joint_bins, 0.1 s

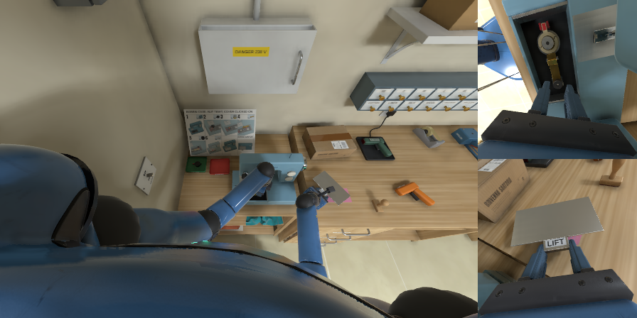R joints -6 -7 93 -44 -56 -116, 506 -303 923, 56 -52 -65, -68 -73 0, 44. L joints -30 14 76 0 -90 -68, 460 -4 890, 0 0 -100, 99 -14 0, 30. Torso joints 832. Base. Head 15 57. Camera 98 17 1744, 52 14 -84, 25 -97 0

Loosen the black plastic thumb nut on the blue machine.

128 128 128 128 128 128 91 128 128 124 128 131 128 81 128 128 128 128 128 128
